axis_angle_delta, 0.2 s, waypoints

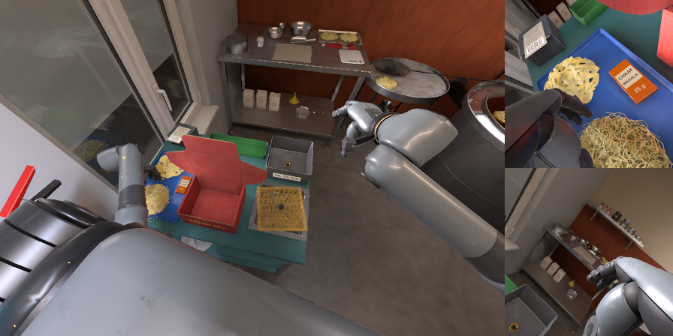R 558 -63 434, 31 12 -94, 88 34 33, 96, tips 17 -13 122, 29 106 123, 6 107 125, -18 107 121. L 332 601 75, -36 -7 -93, -91 -17 37, 88, tips 17 6 124, 28 -98 125, 6 -99 125, -17 -99 121. Base. Head 22 55. Camera 117 27 797, 53 21 -82, 37 -93 0

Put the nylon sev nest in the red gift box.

right position: 0.0 0.0 0.0; thumb: 0.0 0.0 0.0; index: 0.0 0.0 0.0; middle: 0.0 0.0 0.0; ring: 0.0 0.0 0.0
left position: 0.4 0.1 -1.7; rotation: 0.74 -0.51 -0.45 0.1; gripper: 8.8; thumb: 0.0 0.0 0.0; index: 0.0 0.0 0.0; middle: 0.0 0.0 0.0; ring: 0.0 0.0 0.0
base: 0.0 0.0 0.0
